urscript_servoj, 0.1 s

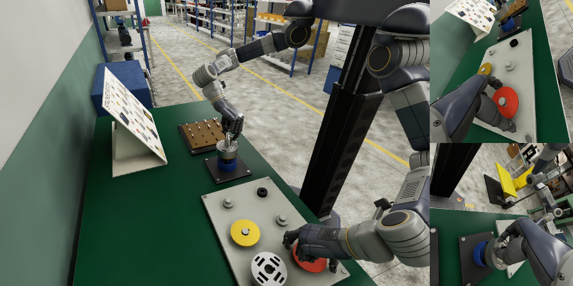R joints 25 68 -80 75 104 -80 -94, 455 -2 116, 15 17 -97, -71 71 2, 4, tips 15 33 124, 16 59 125, 6 45 65, -10 43 57, -22 41 52. L joints 82 47 -66 69 79 -85 -80, 426 426 19, 0 0 -100, -55 84 0, 92, tips 15 7 125, 24 -100 126, 6 -100 125, -10 -40 66, -22 -39 60. Torso joints 605. Base. Camera 745 612 564, -28 -77 -58, -94 35 -1
servoj([0.4281, 1.1862, -1.4018, 1.3059, 1.8144, -1.3964, -1.6413]) # right
rq_move(246) # right
set_thumb([0.015, 0.033, 0.124]) # right
set_index([0.016, 0.059, 0.125]) # right
set_middle([0.006, 0.045, 0.065]) # right
set_ring([-0.010, 0.043, 0.057]) # right
set_little([-0.022, 0.041, 0.052]) # right
servoj([1.4260, 0.8239, -1.1595, 1.2067, 1.3757, -1.4866, -1.4037]) # left
rq_move(12) # left
set_thumb([0.015, 0.007, 0.125]) # left
set_index([0.024, -0.100, 0.126]) # left
set_middle([0.006, -0.100, 0.125]) # left
set_ring([-0.010, -0.040, 0.066]) # left
set_little([-0.022, -0.039, 0.060]) # left
set_torso([0.605])
set_base([0.000, 0.000, 0.0000])

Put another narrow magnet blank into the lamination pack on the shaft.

servoj([0.4300, 1.1809, -1.4038, 1.3039, 1.8108, -1.3947, -1.6464]) # right
rq_move(255) # right
set_thumb([0.015, 0.037, 0.123]) # right
set_index([0.017, 0.053, 0.124]) # right
set_middle([0.006, 0.044, 0.065]) # right
set_ring([-0.010, 0.042, 0.057]) # right
set_little([-0.021, 0.040, 0.053]) # right
rq_move(13) # left
set_thumb([0.015, 0.006, 0.125]) # left
set_index([0.024, -0.099, 0.126]) # left
set_middle([0.007, -0.101, 0.125]) # left
set_little([-0.021, -0.039, 0.059]) # left
